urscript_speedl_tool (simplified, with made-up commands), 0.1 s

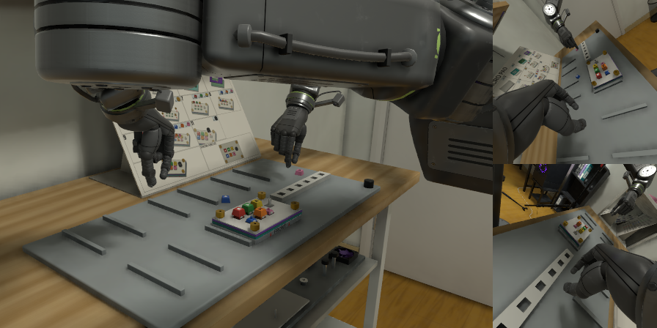R 107 289 960, -1 100 -1, -50 -1 -87, 10, tips 13 23 105, 13 56 106, 6 36 62, -8 34 56, -18 32 49. L -125 221 639, 0 100 0, -32 0 -95, 11, tips 12 -23 104, 12 -56 105, 6 -36 62, -8 -33 56, -18 -33 50. Base. Camera 361, 1 30 95, 100 -3 0

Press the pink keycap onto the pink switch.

right: speedl(in_tool([-0.030, -0.213, 0.019, 0.02, 0.05, -0.16]), a=5)
right: rq_move(222)
right: set_thumb([0.000, 0.000, 0.000])
right: set_index([0.000, 0.000, 0.000])
right: set_middle([0.000, 0.000, 0.000])
right: set_ring([0.000, 0.000, 0.000])
right: set_little([0.000, 0.000, 0.000])
left: speedl(in_tool([0.000, 0.000, 0.000, 0.00, 0.00, 0.00]), a=5)
left: rq_move(220)
left: set_thumb([0.000, 0.000, 0.000])
left: set_index([0.000, 0.000, 0.000])
left: set_middle([0.000, 0.000, 0.000])
left: set_ring([0.000, 0.000, 0.000])
left: set_little([0.000, 0.000, 0.000])
set_base([0.000, 0.000, 0.00])
